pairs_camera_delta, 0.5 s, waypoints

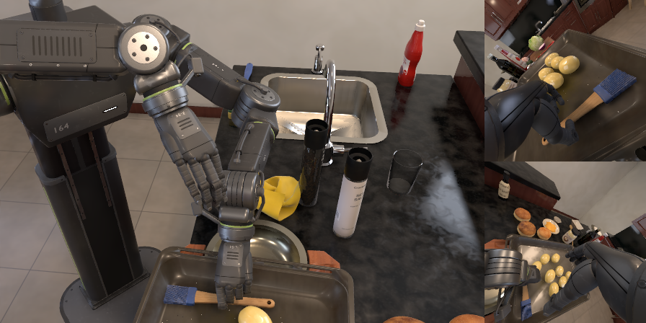R -63 27 662, 0 76 65, 63 50 -59, 81, tips 13 -10 103, 18 89 104, 3 90 105, -11 90 102, -24 88 86. L -28 246 817, 0 76 65, 10 -65 76, 19, tips 14 -18 90, 14 -61 92, 5 -37 62, -8 -34 56, -18 -33 50. Camera 795, 0 -76 -65

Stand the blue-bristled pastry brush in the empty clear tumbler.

R: position x=+0 y=+0 z=+0 rotation rx=+0.0 ry=+0.0 rz=+0.0 | L: position x=-2 y=+29 z=+24 grip=-1 thumb thumb_x=+0 thumb_y=+0 thumb_z=+0 index index_x=+0 index_y=+0 index_z=+0 middle middle_x=+0 middle_y=+0 middle_z=+1 ring ring_x=+0 ring_y=-1 ring_z=+0 little little_x=+1 little_y=+0 little_z=+0
